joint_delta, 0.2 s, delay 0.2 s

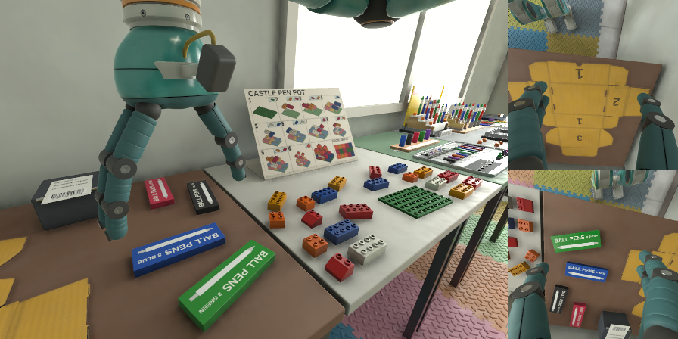R joints 78 69 -61 128 91 -91 -8, 355 -193 959, 0 -1 -100, 10 99 -1, 126, tips 0 -75 146, 12 74 147, -12 74 147. L joints 79 69 -60 108 92 -93 -51, 444 243 969, -1 0 -100, 29 96 0, 126, tips 0 75 145, 12 -74 147, -12 -74 147. Torso joints 477. Base. Head -52 22. Camera 167 -73 1067, 57 -73 -37, -78 -62 0

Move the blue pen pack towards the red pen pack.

R500500500501500499501500t500500500i500500500m500500500 L499501501502500501501500 B508501484 E500499
